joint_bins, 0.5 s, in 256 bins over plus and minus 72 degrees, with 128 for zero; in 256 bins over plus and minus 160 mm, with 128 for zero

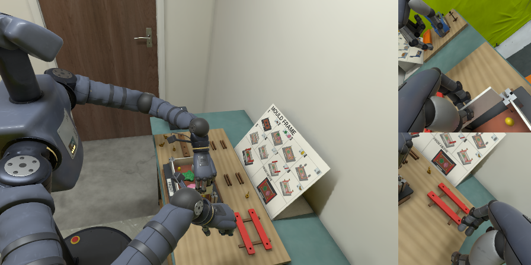R joints 74 74 -74 118 65 -61 37, 516 -305 185, 1 0 -100, 98 19 1, 33, tips 15 23 125, 24 71 126, 6 71 126, -10 41 66, -22 39 59. L joints 67 11 -69 79 86 -64 -34, 517 -110 130, 0 -8 -100, 3 100 -8, 0, tips 15 -40 124, 23 -53 125, 6 -52 125, -10 -43 56, -19 -36 58. Torso joints 710. Base. Camera 328 -667 847, 23 75 -62, 97 -24 7

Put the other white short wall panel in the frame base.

128 128 128 128 128 128 128 89 128 128 128 128 128 128 128 128 128 128 128 128 128 128 128 127 126 129 124 132 126 118 0 128 128 128 128 128 128 128 128 128 128 128 128 128 128 128 128 128 128 128
